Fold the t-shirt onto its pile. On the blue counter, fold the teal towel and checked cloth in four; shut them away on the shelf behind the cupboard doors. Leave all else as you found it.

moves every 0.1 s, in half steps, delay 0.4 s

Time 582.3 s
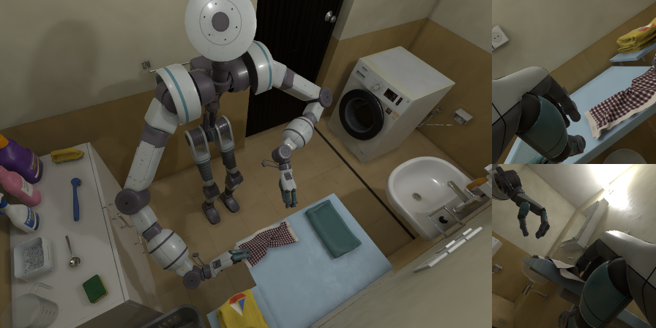C555 R521814338582550527547413516061t521517653i530599655m505599655e395757382 L576788399514587452475550583024t521464653i530420654m506419654e625738543

R488502492
R488502492m500497500
R489502493i500496500
hold
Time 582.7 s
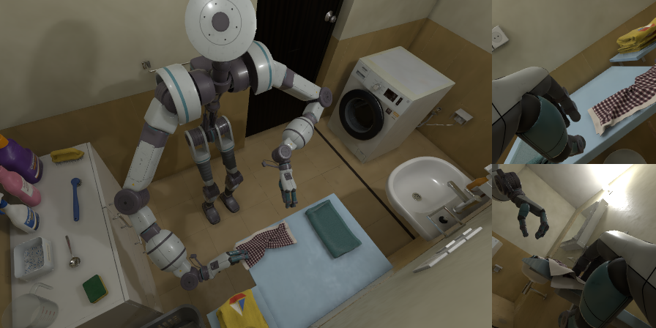C555 R518814336582550527547413517060t521517653i530598654m505598654e394756381 L576788399514587452475550583024t521464653i530420654m506419654e625738543

Ri499496500
hold
Ri499496500
Rm500498500
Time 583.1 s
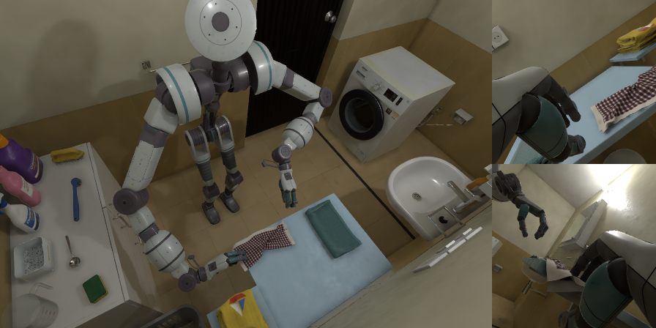C555 R516814335582550527547413516060t521517653i531598654m506598654e393756381 L576788399514587452475550583024t521464653i530420654m506419654e625738543

hold
hold
hold
Ri500497500
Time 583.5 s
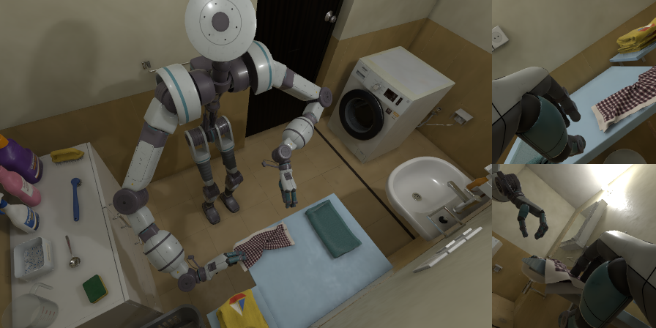C555 R516814335582550527547413517060t521517653i530598654m506598654e393756381 L576788399514587452475550583024t521464653i530420654m506419654e625738543

hold
R502504499501500497500
R503506501504500488500
R504510500509500477500
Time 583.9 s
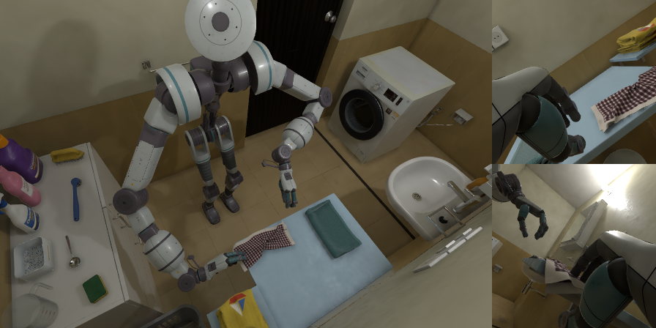C555 R515814335582550527547413517060t521517653i530598654m506598655e393756381 L576788399514587452475550583024t521464653i530420654m506419654e625738543

R507512502509500473500
R510510503509500473500
R508510503509500473500
R508508503510500475500m500499500
R505506502
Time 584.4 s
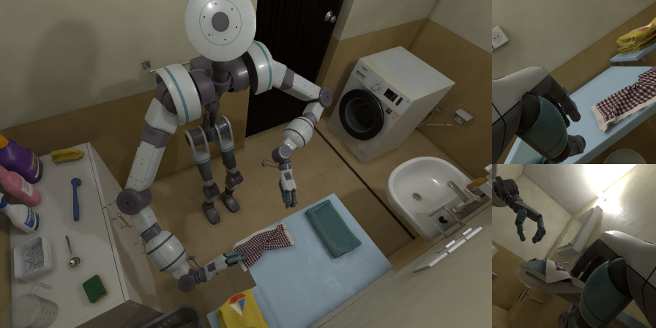C555 R516815335586542529540409514060t521517653i530598655m506598655e397759383 L576788399514587452475550583024t521464653i530420654m506419654e625738543

Ri500499500
Rm499500500
hold
Rt500503500i500497500m500497500
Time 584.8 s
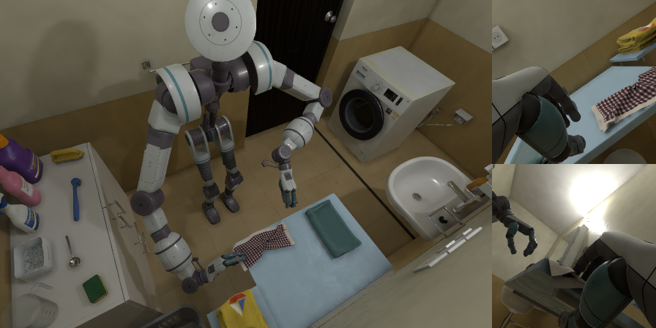C555 R517816336592523531522403507059t521517653i530597655m506597654e409766385 L576788399514587452475550583024t521464653i530420654m506419654e625738543

R501498497t500505500i500495500m501495500
R499496498t500505500
R499496498t500505500i500495500m500494500
R497494499t500504500i500494500m500494500
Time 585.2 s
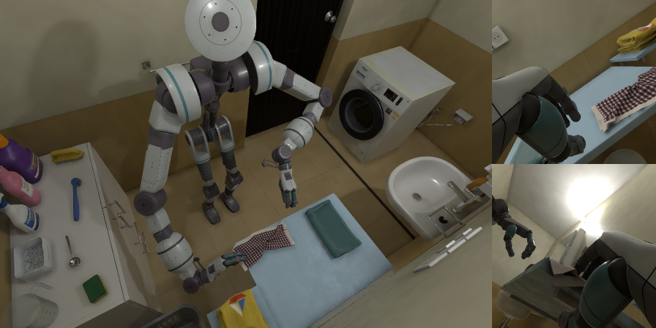C555 R517816336593521531520402507059t521517653i530597655m505598655e411767386 L576788399514587452475550583024t521464653i530420654m506419654e625738543

R497492499500498500500t500504500
R497492497t500503500i500494500m500494499
R499492498t500504500i500494500m500494500
R499490498t500504500i500494500m500494500
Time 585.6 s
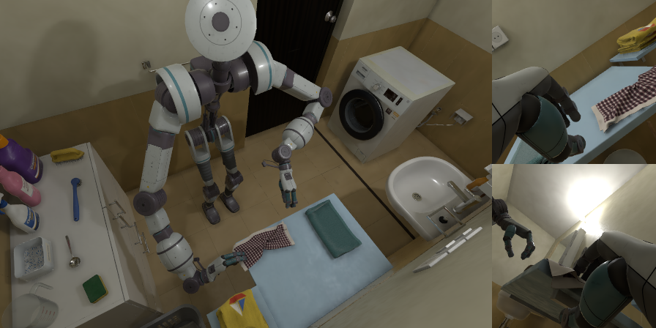C555 R518815336593521531520402507051t521522653i530594655m506594655e410767385 L577788399514587452475550583024t521464653i530420654m506419654e625738543

R498490501t500504500i500494500m500495500
R497490499t500504500i500494500m500494500
R497490499t500504500i500494500m500494500
R499490498t500504500i500494500m500494500
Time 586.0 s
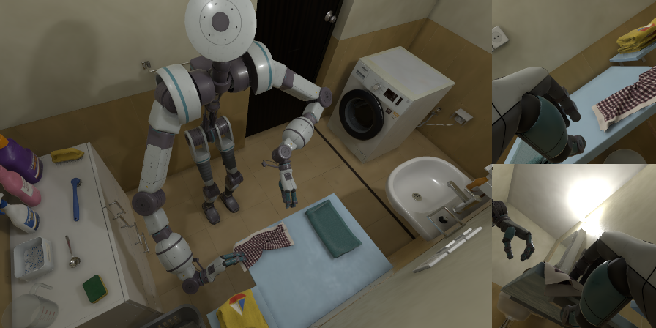C555 R517813335592522532520402507041t522526653i530587655m506588655e409766385 L576788399514587452475550583024t521464653i530420654m506419654e625738543

R499490498501500497500t500504500i500494500m500494500
R499492498t500505500i500494500m500494500
R497492499t500505500i500493500m500494500
R498492501t500505500i500493500m500494500
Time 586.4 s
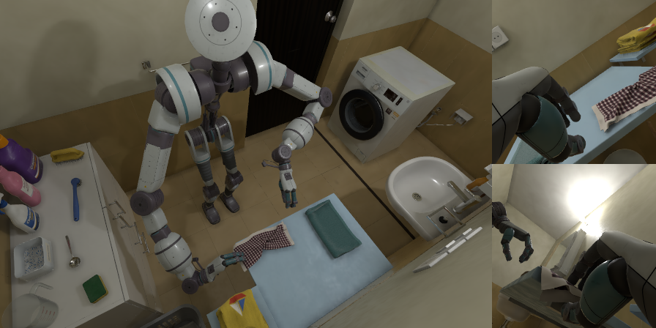C555 R517811335592521532520402507029t522531653i530580655m506581655e407765385 L576788399514587452475550583024t521464653i530420654m506419654e625738543

R498494501t500505500i500493500m500494500
R500496500t499505500i500493499m500494499
Rt499505500i500493499m500494499
Rt499500500i500494499m500494500
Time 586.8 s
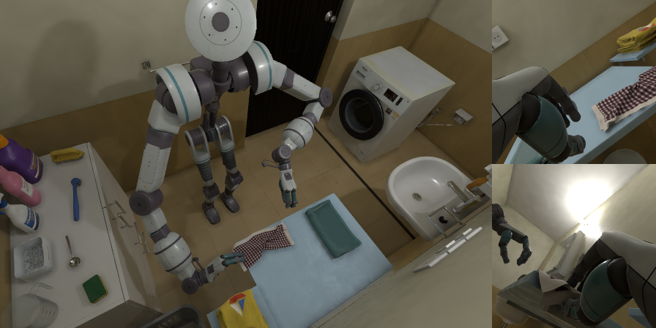C555 R517809335593520532519402507017t522536653i530573655m506573655e406765385 L577788399514587452475550583024t521464653i530420654m506419654e625738543

Ri500495499m500495500
Rt500506499i500497499m500500499
Rt501511498i500494498m500500499
hold
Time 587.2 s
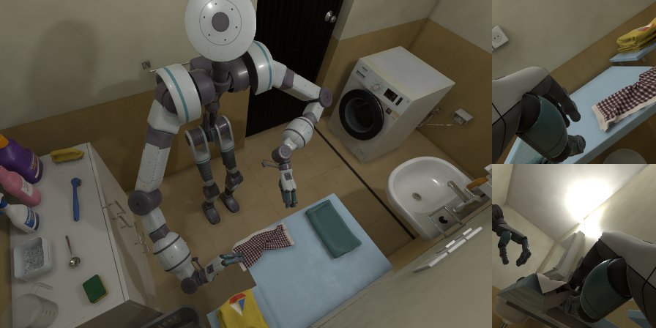C555 R516808335592520532519402507006t521539654i530566655m506566654e405765385 L576788399514587452475550583024t521464653i530420654m506419654e625738543

Rm500499500
Rt501508498i499493498m500498500
Rt501508497i499492497m500498499
Rt501510497m500498499
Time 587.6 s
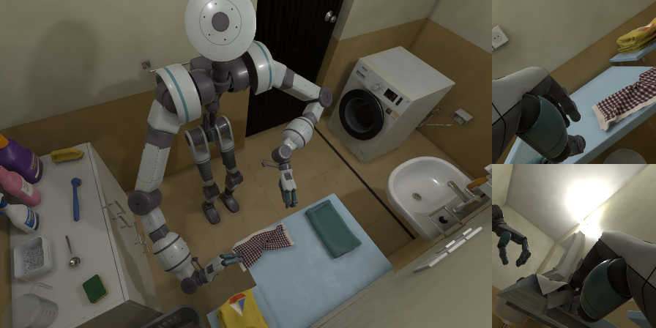C555 R516808335592520532519402507004t521540654i530564655m506563654e405765385 L576788399514587452475550583024t521464653i530420654m506419654e625738543

Rt501510497i499491497m500497499
Rt501511497i499490496
Rt501512497
Rt502513497i499489496
Rt502514496i499488496m501497498
Rt502515495i499487495m501496498
R508492503497500508500t502517495i499486495m501495498 L505498507
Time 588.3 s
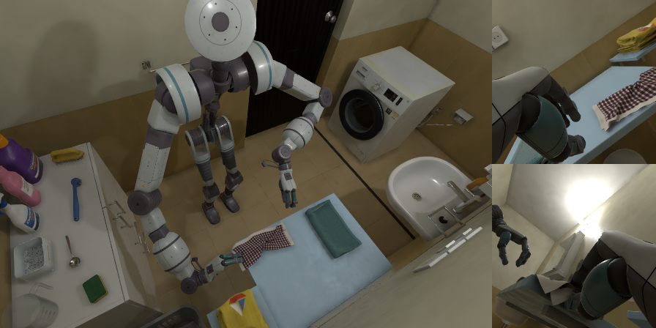C555 R516808335593520532519402507000t521545653i530564655m506562654e405765385 L576788399514587452475550583024t521464653i530420654m506419654e625738543

R513478506491500516500t502518494m500495498 L513498517500502500500
R515466507489500521500t502520494i499486495 L517496523500504500500
R519460510487502522500t503521493 L519496527500504500500
R523460515487502522500t503522492i500486494m500495497 L519496527498504501500
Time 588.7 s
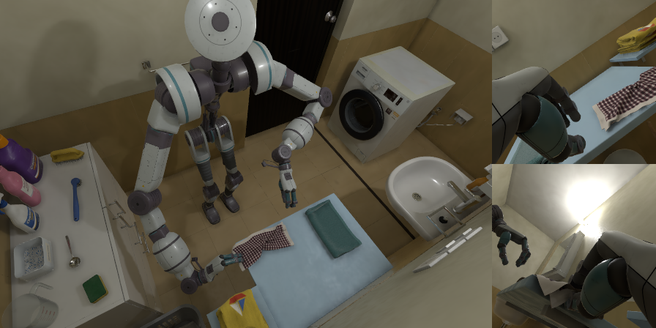C555 R516808335592521532520402507000t521545654i530563655m506561654e405765385 L576788399514587452475550583024t521464653i530420654m506419654e625738543

R526460518485500523500t504524492 L519498527498504501500
R527462515486500525500t504526492i499487495m501495498 L521498526500504500500
R521466509487500526500t504526491 L517496523500504500500
R521466509485500527500t504526491i498486494m501494497 L517494523
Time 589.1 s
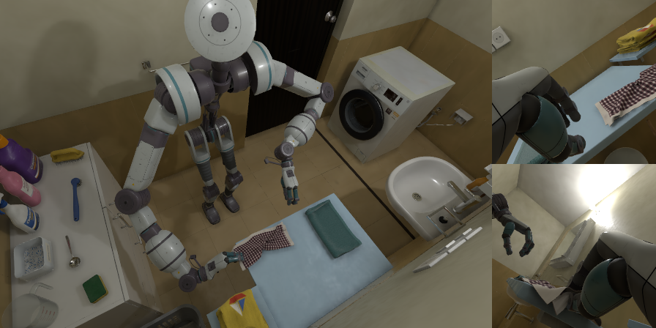C555 R517803335588538529535408515000t519543654i529559654m506560653e394758383 L579787404513587452477550584024t521464653i530420654m506419654e627733548

R521466511485500527500t505527490i500484493 L516496524500504500500
R524464512485500527500m500492496 L518496525498504501500
R526466513485500529500t505528489i496485493 L519498527498504501500
R529470515483500530500t504529489 L519496527
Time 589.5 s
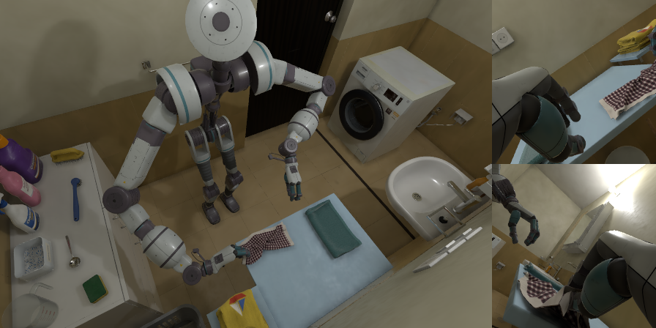C555 R523796339579556524551417524000t518545654i528561654m506561654e386748378 L583786409512586451479551584024t521464653i530420654m506419654e628727554

R529472515483500530500t504529488 L519496527500504500500
R532476516483500530500 L519496527500504500500e507456523
R534478517483500530500 L521496528500504500500
R537480518484500532500 L521496528500504500500
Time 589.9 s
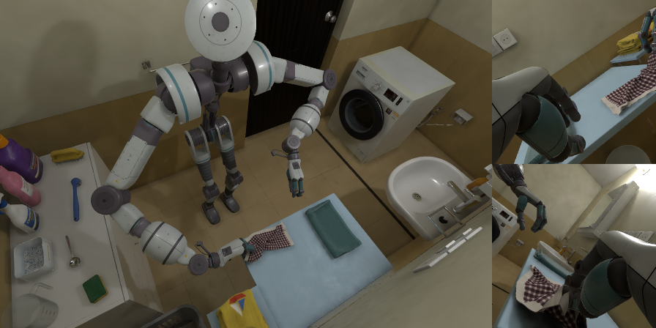C555 R528790341566573517566432532000t520546653i535558653m505560654e382736371 L587785414511586450481551584024t521464653i530420654m506419654e629720560

R538480520484500532500 L521496528500506500500
R540480521484500532500 L521494528
R538484522482498532500 L519496527498504501500
R538490522482498532500 L516496524498504501500
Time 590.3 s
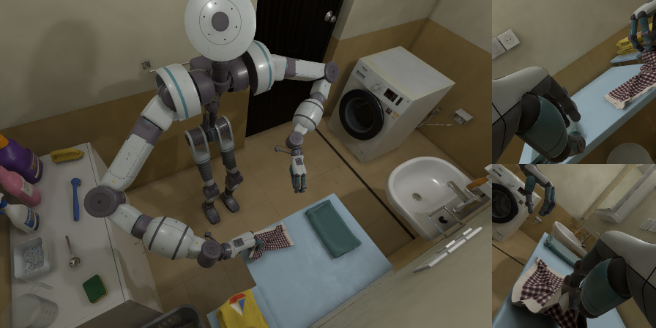C555 R534786345549587507579453539000t520547653i536557653m505560654e384723362 L590784420510586449484552584024t521464653i530420654m506419654e630712565

R541496523484500532500i492487494 L517496521
R543502522484500532500m502492496 L513496518500502500500
R543506522482500532500 L513498517500502500500
R543506522482500532500e598476469 L513498517500504500500
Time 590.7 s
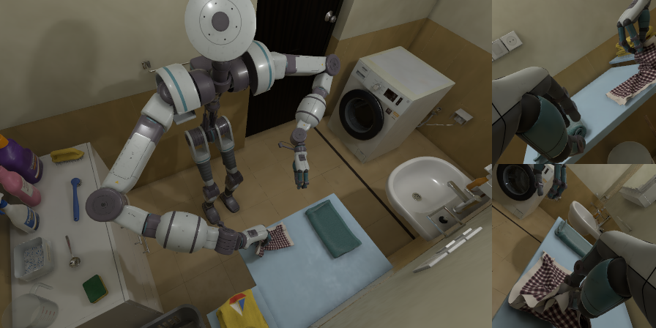C555 R541784349527596496587477544000t520547653i536557653m505560654e394709351 L594783426508585448487552584024t521464653i530420654m506419654e630704570

R543508522483500534500t504528489 L513498517
R545508522483500534500 L513496517
R543508522482500532500 L510496515498502501500
R530506517487500522500 L509498512
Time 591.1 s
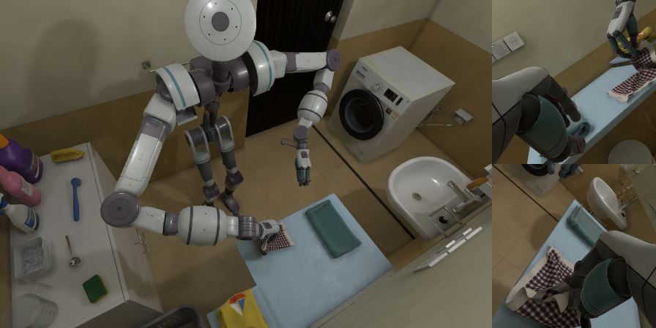C555 R548785353505598483589503545000t520547653i536557653m506561654e411703344 L597782429507585448488552584024t521464653i530420654m506419654e630698573

R514502508 L502500506500502500500
R501500502499500503500t504524491i493490495m500492496 L498500501
Rt503517494i493494497m500495497
R498500501t503513496i494495498m500496498
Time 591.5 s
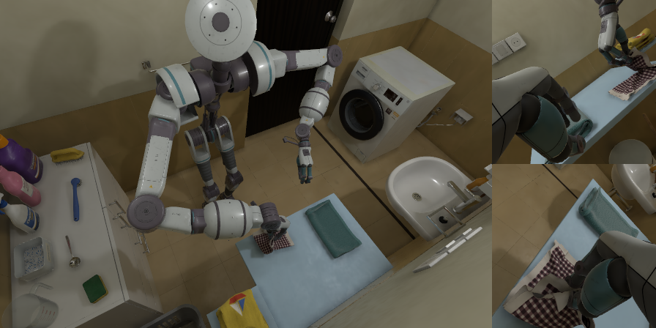C555 R556786356483594471586528543000t520547653i536557653m507561654e433700340 L599782433507585447490553584024t521464653i530420654m506419654e630693575

hold
Rt504513496
L502502499
L502502499
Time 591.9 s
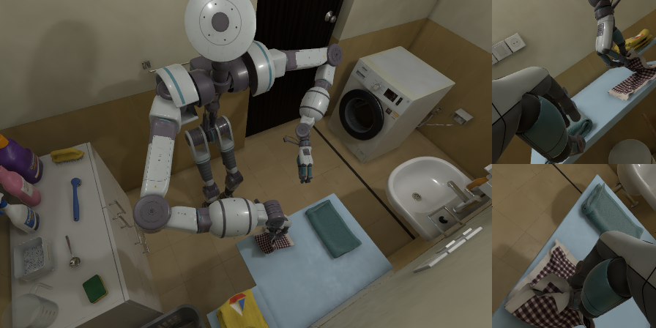C555 R556786357481593470585531543000t518547653i532560654m506562655e438699340 L599782433506585447490553584024t521464653i530420654m506419654e629692576

hold
hold
hold
hold
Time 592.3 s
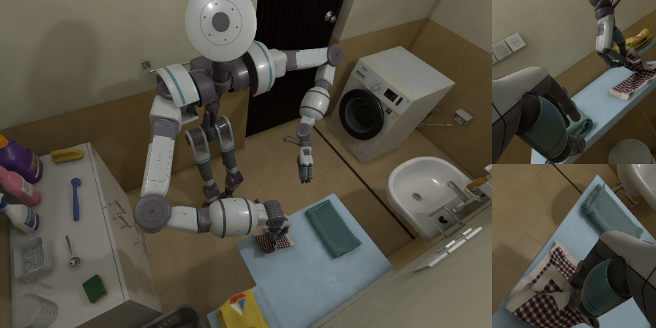C555 R556786357481593470585531543000t518547653i531561654m506563655e438699340 L600782433506585447490553584024t521464653i530420654m506419654e629692576

R511508507495500508500
R522516513491500516500
R530520517489500521500t505515495i498491496e584492502
R531518514487500522500t505514496i499492497
R529518515487500522500t505516495i499490496m500493497
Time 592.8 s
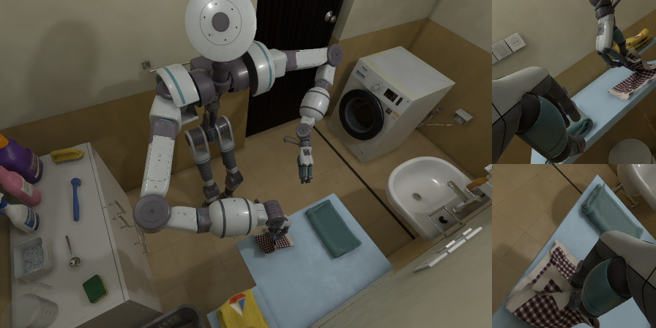C555 R556787357480593470585531543000t518547653i531561654m506563655e437699340 L600782433506585447490553584024t521464653i530420654m506419654e629692576

R527520515489500521500t506519494i499487495m500492496
R526518513489500521500t505516495i499489496m501493497
R526518513488500519500t505515495i499490496m501494497 L500500500
R525520514489500517500t505518494i499489495m501493496
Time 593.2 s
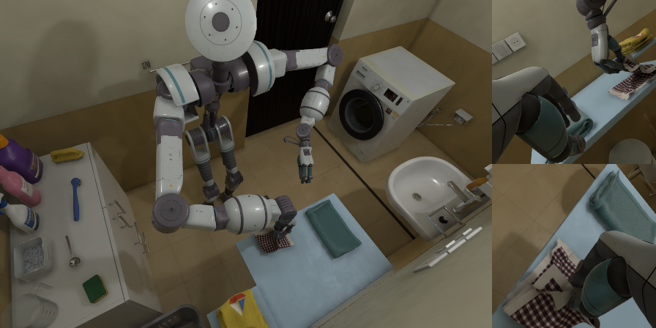C555 R562790360467587462579547539000t518547653i530561654m506563655e452698340 L600782433506585448490553584024t521464653i530420654m506419654e629692576

R525520514491500516500t505517495i498490496m501494497
R524520512491500516500t505514496i498492497
R522520513492500514500e562502523
R521520511492500514500t505515495
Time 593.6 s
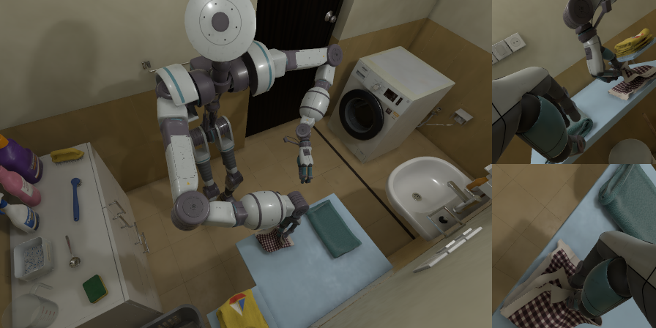C555 R566794362455578456571561535000t518546653i531560654m506562655e469699343 L600782433506585448490553584024t521464653i530420654m506419654e629692576

R521516509492500514500t505514496
R514514508
hold
hold
